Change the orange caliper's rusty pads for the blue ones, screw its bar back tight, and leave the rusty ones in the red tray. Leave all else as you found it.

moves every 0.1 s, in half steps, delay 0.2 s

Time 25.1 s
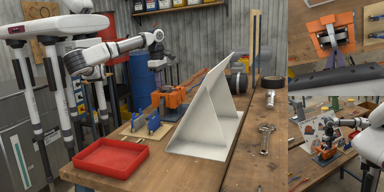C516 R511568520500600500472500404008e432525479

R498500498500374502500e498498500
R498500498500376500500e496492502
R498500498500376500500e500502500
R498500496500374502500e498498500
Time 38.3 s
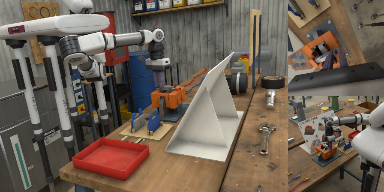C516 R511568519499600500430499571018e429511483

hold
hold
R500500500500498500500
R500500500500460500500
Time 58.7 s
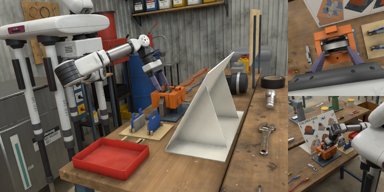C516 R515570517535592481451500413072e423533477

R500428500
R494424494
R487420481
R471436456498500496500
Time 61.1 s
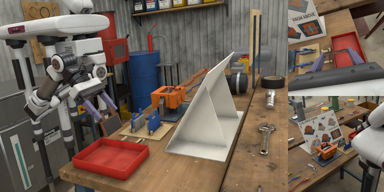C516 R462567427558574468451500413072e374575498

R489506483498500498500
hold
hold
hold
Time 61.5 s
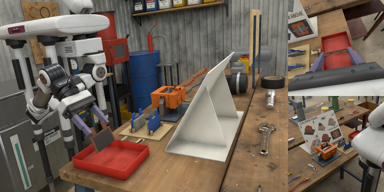C516 R458571420560572466451500413072e374577499

hold
hold
R502498502
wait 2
R500498500
hold
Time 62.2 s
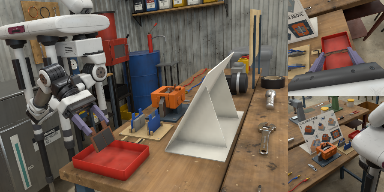C516 R458571420560572466451500413072e374577499

R504500498
R525512488
R552524474
R575536461
R583540458500498500500
R571536465
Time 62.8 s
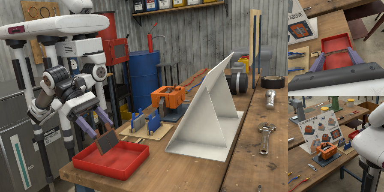C516 R465574417560572466451500413072e380577495

R548528477
R521526491500500502500
R498528502502500504500
R479528510505500510500
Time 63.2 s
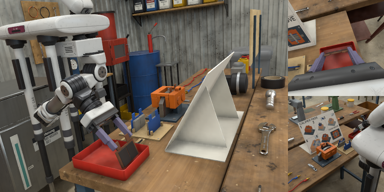C516 R478582411560573467452500412072e388577490

R467530518509500517500e492502505
R464544519512500523500e492496503
R469552518514500523500
R477552512512500523500
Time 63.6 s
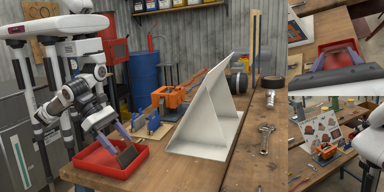C516 R472587414554579471452500412072e386578492

R481548511510500521500
R490534505
R496518502503500508500
hold
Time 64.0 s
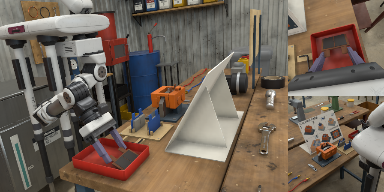C516 R469595415545586475452500412072e385577492

hold
R500500500500500500500
hold
R500500500500500500500
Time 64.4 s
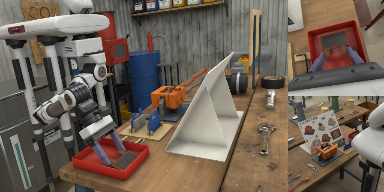C516 R469595416544586476452500412072e385577492

hold
R500498500
hold
hold
hold
R500500500500500500515
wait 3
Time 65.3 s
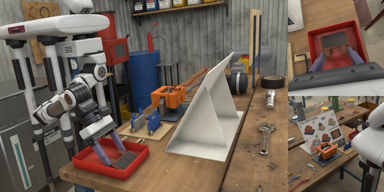C516 R469595416544587476452500412072e385577491

hold
hold
R500494500
R500470502502500502500
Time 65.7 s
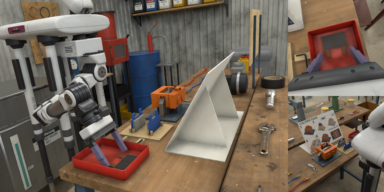C516 R469595416544587476452500412087e385577491

R502438502
R504410506
R505398516
R511406541500500502500
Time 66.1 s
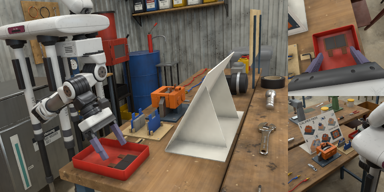C516 R469584416543587476452500412087e386570489

R521426570502500504500
R527456592504500506500
R528480604504500506500
R530494609504500506500e496508504
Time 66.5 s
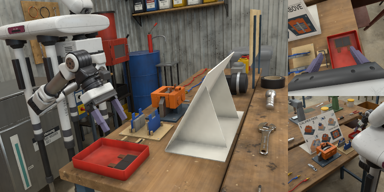C516 R472569429541588477451499413087e385562488

R532498611506500504500e498504502
R534500611506500504500e502496498
R532500611504500506500e492472499
R532506611504500506500e496460498
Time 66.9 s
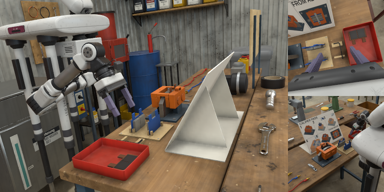C516 R478568451537590479451500413087e383562488

R529514600506500506500
R521536572
R513550539
R505536514
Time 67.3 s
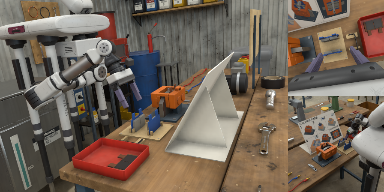C516 R484571471533592480451499413087e383557488

hold
hold
hold
hold
hold
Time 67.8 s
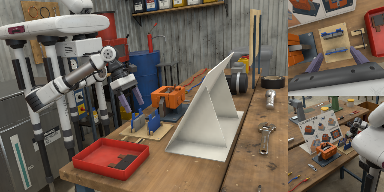C516 R484575473534592481451500413087e383560488

R498502500
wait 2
R502502500
R504514502
R506528504
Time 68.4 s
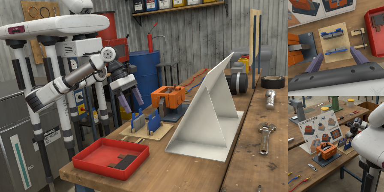C516 R484576473534592481451500413087e383560489

R504534504
R502530502
R500518500
hold
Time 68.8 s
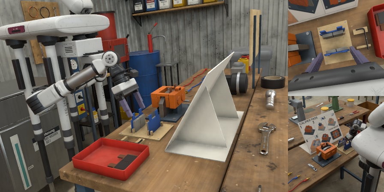C516 R485582474534592481451500413087e382564489

hold
R500500500
R500500500500500500460
R500500500500500500460
R500500500500500500460
R500500500500500500460
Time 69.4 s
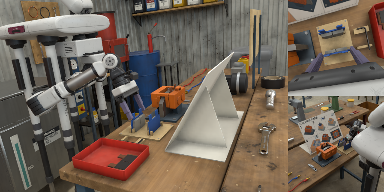C516 R485582474534592481451500413084e382564490

R500500500500500502460
R500500500500500500490
R500496500500500500490
R500474500500498500490
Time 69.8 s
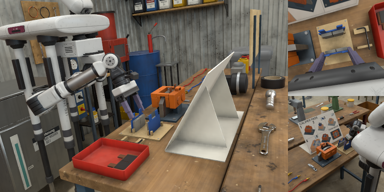C516 R485582474533592481451500413072e382564489

R500444500
R500412500
R502394502498502498500
R507386509
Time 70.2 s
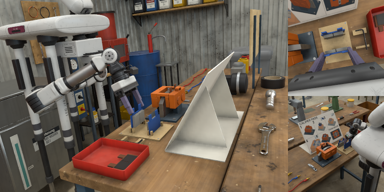C516 R485573473533593482452500412072e384557488

R513388519498500498500e512398495
R531406542e520398495
R547430568498500498500
R560462585
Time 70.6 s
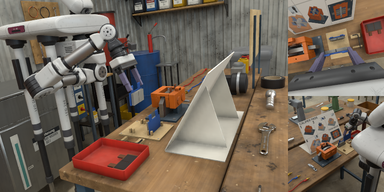C516 R489549479534592481451500413072e388538486

R565482591500500498500
R567494595500500496500
R567498597
R565498595498500498500
